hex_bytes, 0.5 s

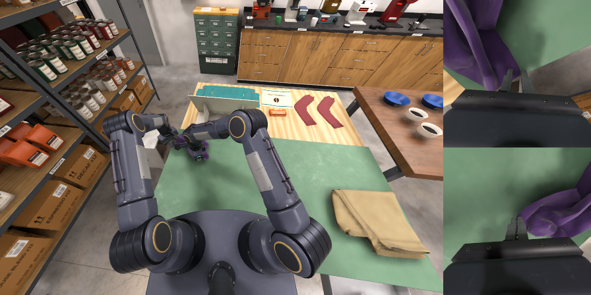R -131 733 435, 0 100 0, -33 0 94, 2. L -314 776 567, 3 100 4, -65 6 -76, 18. Base. Head 0 55. Camera 1590, 0 82 57, 100 0 0

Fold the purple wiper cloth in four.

800800800800800800F697FD7DD80383C813801E93800800800800800
